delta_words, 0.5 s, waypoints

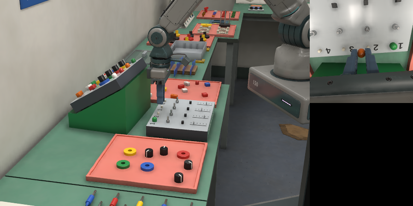R 20 550 1412, 0 100 1, -21 1 -98, 15. Base. Camera 1420, 0 37 93, 100 0 0

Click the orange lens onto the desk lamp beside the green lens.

R left 8 down 17 near 14 cw 1 close 14 B500500500
